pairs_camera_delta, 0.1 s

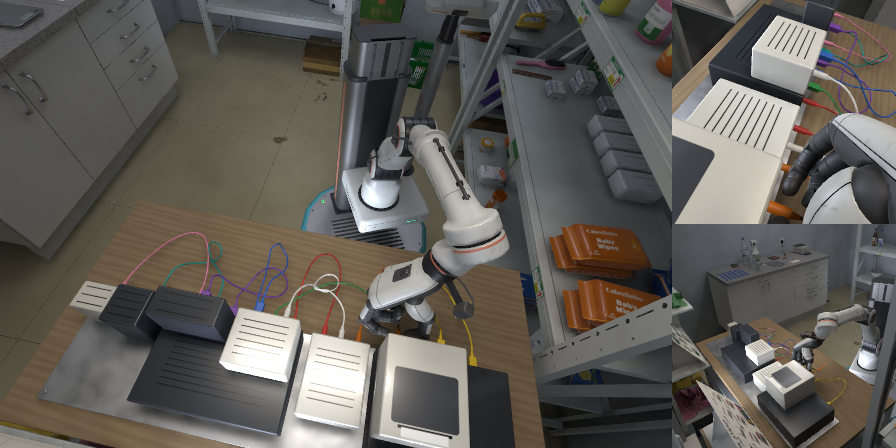R 129 238 700, 14 83 54, -95 -4 32, 13, tips 24 43 155, 25 91 157, 9 62 104, -14 58 91, -30 55 84. Base. Camera 810, 5 -57 -82

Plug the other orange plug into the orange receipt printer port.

position x=+1 y=-26 z=-10 rotation rx=-0.3 ry=-1.7 rz=+1.2 grip=+6 thumb thumb_x=+0 thumb_y=-4 thumb_z=+0 index index_x=-1 index_y=+4 index_z=+0 middle middle_x=+0 middle_y=+0 middle_z=+1 ring ring_x=+0 ring_y=-1 ring_z=+2 little little_x=+1 little_y=+0 little_z=+0
